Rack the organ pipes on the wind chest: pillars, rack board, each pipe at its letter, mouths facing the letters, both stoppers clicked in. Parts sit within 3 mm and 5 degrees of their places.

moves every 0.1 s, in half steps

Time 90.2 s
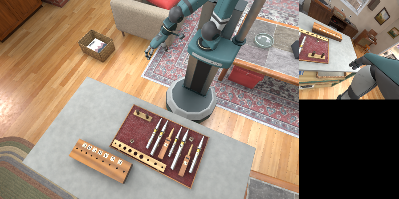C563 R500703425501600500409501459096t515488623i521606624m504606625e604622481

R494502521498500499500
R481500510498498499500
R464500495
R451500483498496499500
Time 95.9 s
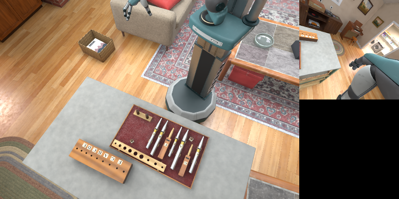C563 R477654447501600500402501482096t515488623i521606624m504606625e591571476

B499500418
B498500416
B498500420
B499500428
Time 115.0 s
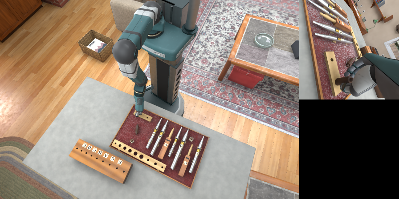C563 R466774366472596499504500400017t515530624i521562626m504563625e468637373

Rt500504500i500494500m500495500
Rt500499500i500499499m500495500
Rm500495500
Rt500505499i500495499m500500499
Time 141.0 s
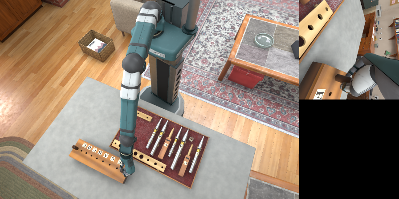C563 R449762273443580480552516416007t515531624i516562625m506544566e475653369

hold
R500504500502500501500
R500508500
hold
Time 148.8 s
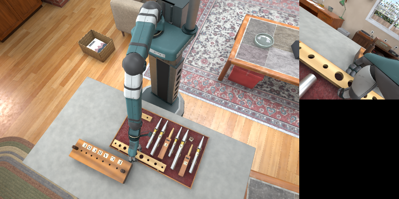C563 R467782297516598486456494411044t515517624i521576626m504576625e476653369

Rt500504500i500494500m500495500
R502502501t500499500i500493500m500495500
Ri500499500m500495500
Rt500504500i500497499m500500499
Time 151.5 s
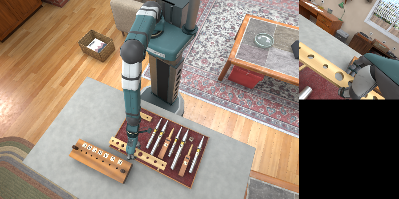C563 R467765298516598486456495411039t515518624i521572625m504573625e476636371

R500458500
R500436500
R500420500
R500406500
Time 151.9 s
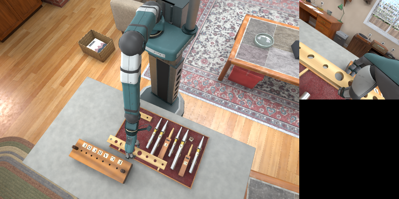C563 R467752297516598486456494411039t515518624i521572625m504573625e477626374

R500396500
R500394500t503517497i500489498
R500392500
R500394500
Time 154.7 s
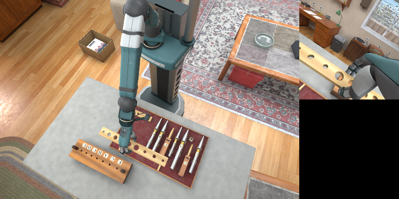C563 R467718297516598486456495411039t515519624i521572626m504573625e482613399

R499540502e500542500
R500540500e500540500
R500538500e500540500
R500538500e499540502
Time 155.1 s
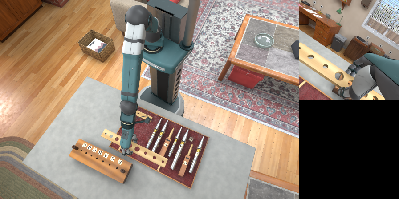C563 R467727297516598486456495411039t515519624i521572626m504573625e482622399

R499538502e501540503
R499540502e500542500
R500540500e500542500
R500540500e500542500
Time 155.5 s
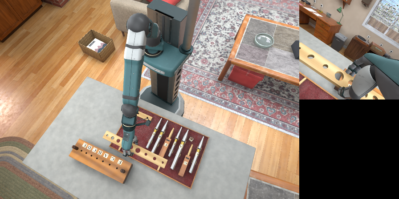C563 R467735297516598486456495411039t515519624i521572626m504573625e482631399

R500542500e500542500
R500538500t502517497e499540502
R500530500e502536505
R500518500e502526507
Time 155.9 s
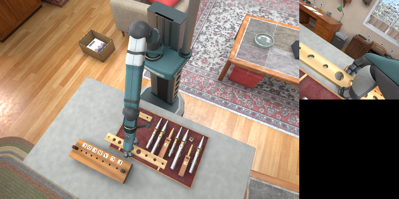C563 R467743297516598486456495411039t515519624i521572626m504573625e482639400

hold
R500500500
hold
hold
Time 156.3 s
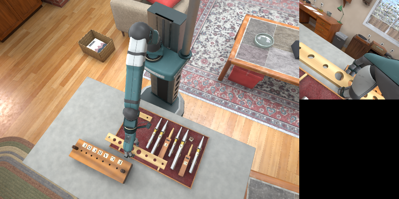C563 R467744297516598486456495411039t515519624i521572626m504573625e482641400

hold
hold
B500500503
B500500509
B499500516
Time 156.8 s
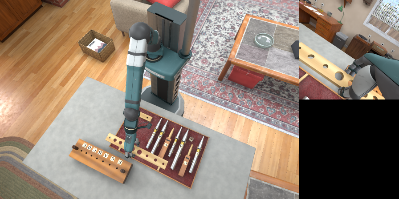C563 R468744297516598486456495410039t515519624i521572626m504573625e483641400

B499500522
B498500527
R502500501 B498500534
B498500540
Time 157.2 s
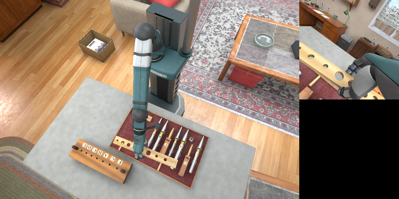C563 R482744295518598488464495407039t515519624i521572626m504573625e488641399

B498500545
B498500550
B497500555
B497500560
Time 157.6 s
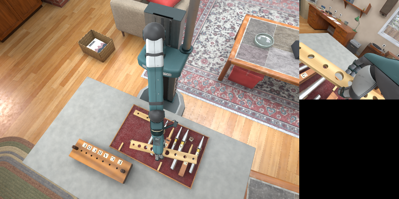C563 R508744295519598490478495403039t515519624i521572626m504573625e499641399

R502498501 B497500565
B497500569
B496500573
B496500576
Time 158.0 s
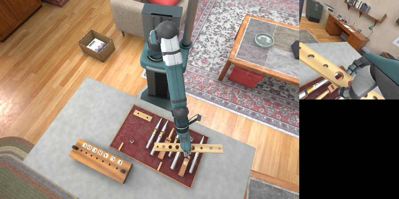C563 R538744300521598494495495400039t515519624i521572626m504573625e513641401

B496500579
B496500581
R502500501 B496500583
B496500585
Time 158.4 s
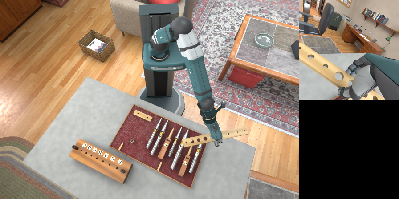C563 R576744314522598499519495402039t515519624i521572626m504573625e528641406

B495500587
B495500587
B495500588
B496500587
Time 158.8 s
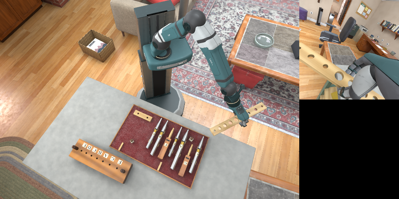C563 R617744344521598505546495411039t515519624i521572626m504573625e543641417

B496500587
B496500586
B495500584
B495500582
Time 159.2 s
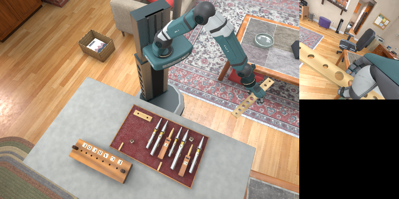C563 R644744378519598510567495426039t515519624i521572626m504573625e554641430

B496500580
B496500577
B496500572
R498498499 B496500569
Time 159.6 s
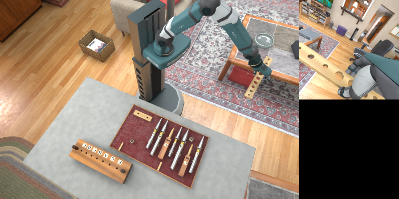C563 R661744414516598514582495443039t515519624i521572626m504573625e562641444

B497500565
B497500560
R500500500 B497500555
B497500550
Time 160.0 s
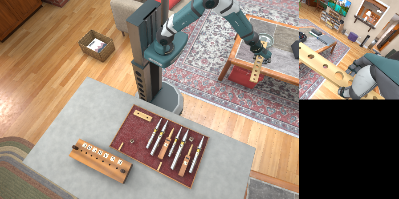C563 R668744444513598517591495458039t515519624i521572626m504573625e565641456

B498500545
B498500539
R501500498 B498500533
B498500527
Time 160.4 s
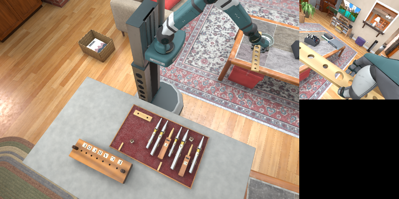C563 R670744465511598518595495470039t515519624i521572626m504573625e566641465

B499500521
B499500515
R499500497 B500500508
B499500502
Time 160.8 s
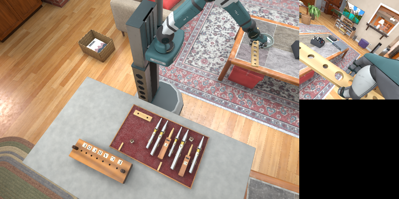C563 R670745473510598519596495474039t515519624i521572626m504573625e566641468

B494500497
B485500492
R497496501 B476500488
B467500485
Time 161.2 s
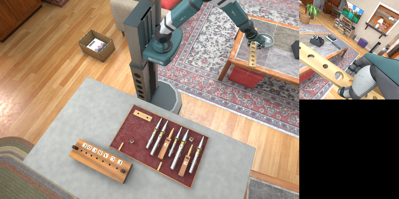C563 R666745472511598519596495473039t515519624i521572626m504573625e561641469

B460501482
B453501478
R498498499 B447501476
R498498499 B441501473
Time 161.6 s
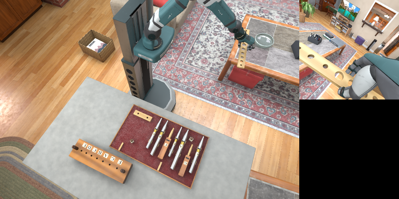C563 R647745470512598518594495466039t515519624i521572626m504573625e543641474

B436502469
B432502467
B430502467
B429502466
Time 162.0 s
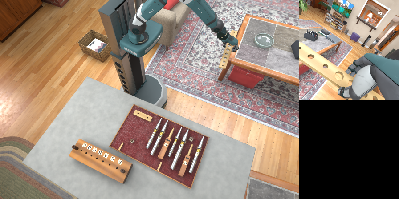C563 R620744470514598517590495457039t515519624i521572626m504573625e517641483

B429502465
B429502466
B431502467
B434502468
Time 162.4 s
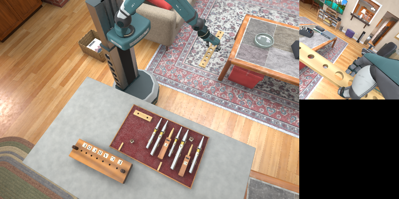C563 R593744472515598515585495448039t515519624i521572626m504573625e492641496

B439502470
B444501475
B449501479
B455501481
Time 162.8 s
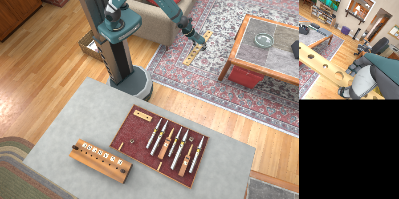C563 R571744475517598514581495441039t515519624i521572626m504573625e472641507

B463501483
R503502499 B473501487
R503502499 B482501491
B491500495
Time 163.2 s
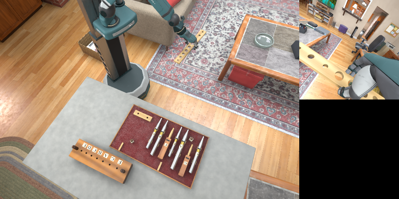C563 R559744478517598513578494438039t515519624i521572626m504573625e462641514

B498500495
B505500487
B511500474
B516500460
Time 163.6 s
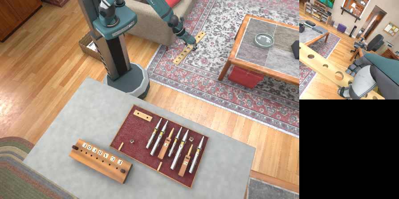C563 R558744472518598512576494436039t515519624i521572626m504573625e462641511

R500500496 B520499449
B524499439
B527499433
B529499426
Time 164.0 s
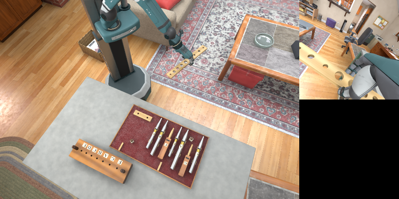C563 R549744440519598509565495424039t515519624i521572626m504573625e461641494

R498500499 B531498420
B533498417
B533498418
B532498420
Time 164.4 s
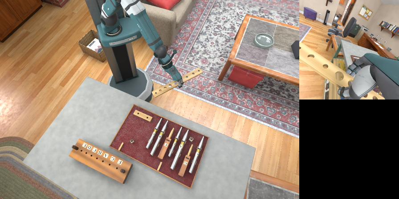C563 R529745398521598505546495411039t515519624i521572626m504573625e455641472

B530498424
B527498431
B524498440
B519499452
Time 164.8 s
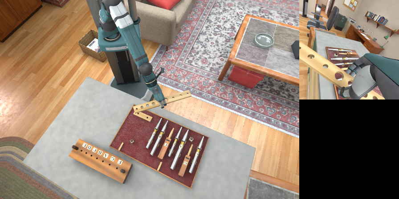C563 R506745370521598501529495404039t515519624i521572626m504573625e446641453

B515499464
R501498503 B510499477
B505500490
R501498503
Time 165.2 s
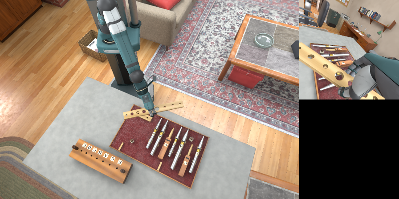C563 R492745356521598499520495402039t515519624i521572626m504573625e441641447

hold
R500498500
hold
hold
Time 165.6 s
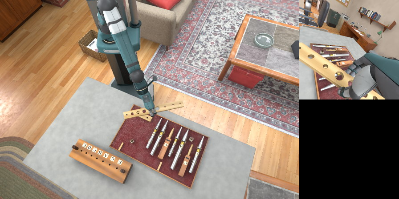C563 R493744356521598499520495402039t515519624i521572626m504573625e442641447

hold
hold
hold
R485498488500504500500
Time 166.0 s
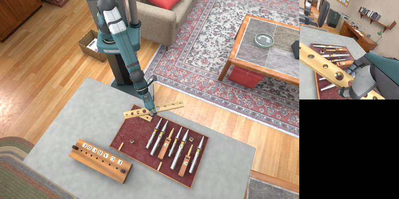C563 R493744356521598499520495402039t515519624i521572626m504573625e442641447

R469496475501508498500
R452496463501512498500
R439494451501516498500
R428494443501520498500
